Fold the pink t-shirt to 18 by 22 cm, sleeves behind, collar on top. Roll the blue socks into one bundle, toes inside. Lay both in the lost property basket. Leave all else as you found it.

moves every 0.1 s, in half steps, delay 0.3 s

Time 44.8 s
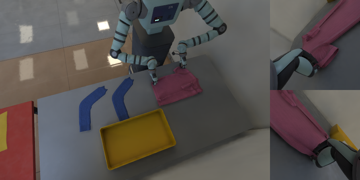C566 R553746376500600500535500406000t514537600i517549604m503550603e472696414 L620746418500600499450501586000t514463600i517450604m503449603e672669456

R500500498t501509497i500490497m501497500 Lt501487494i500512495m500505498
R500500498m501497499 L502500498
Lt501488495i499512496m500504499
R500500500t501508497i500491497m500497499 Li499511496
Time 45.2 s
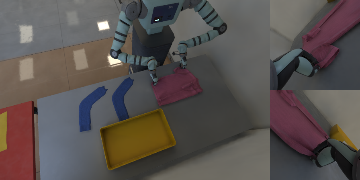C566 R553746376500600500535500406000t513536601i517548604m503549603e472696413 L620746417500600499450501586000t514463601i518451604m503451603e672668456

Rt501510496i499490496 Lt501486494i498513495m501504499
Rt502515493i499487494m500495498 Lt501482491i499515493m501505498
R500500500t502519491i499484493m500493498 Lt502480490i499517492m501506497
Rt503521489i499483492m500493497 Lt502479489i499518492
Rt503522489i498482492m500493497
Rt503522488m500493496 Lt501478489m500506498
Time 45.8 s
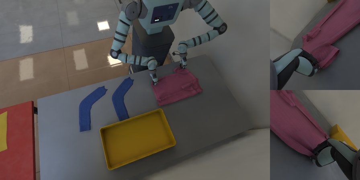C566 R553746375500600500535500406000t513536602i518548604m504548604e472696413 L620746417500600499450501586000t515463601i519451604m504453603e672668456

Lt503479488i499519491
Ri498482491m501492497 Li500520491m500506498
Rt505522488 Lt503478488
R500496500i499481491 L502494500
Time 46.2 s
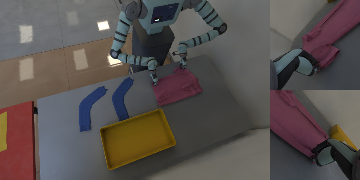C566 R553746375500600500535500406000t512538601i518546604m503546603e472696413 L620746417500600499450501586000t513462602i516451605m504454603e672668456

R500490500 L500486500m500507497
R500482500m500492496 L500474500i499521490
R500478502t505523487 L500466500e507478495
R498482502i499481490m501491496 L500476500t503477487
